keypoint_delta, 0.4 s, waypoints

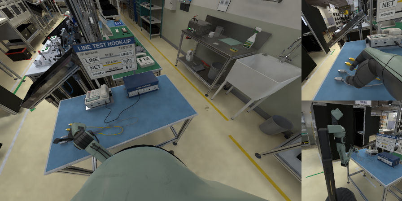R -529 657 243, -69 70 -18, -23 2 97, 11, tips 19 34 149, 21 77 150, 8 53 90, -13 48 80. Base. Head -12 50. Camera 716, 0 77 64, 100 0 0

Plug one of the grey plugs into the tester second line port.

R458530480500499495498499504t500500500i499500500m500500500r500500500 B500500500
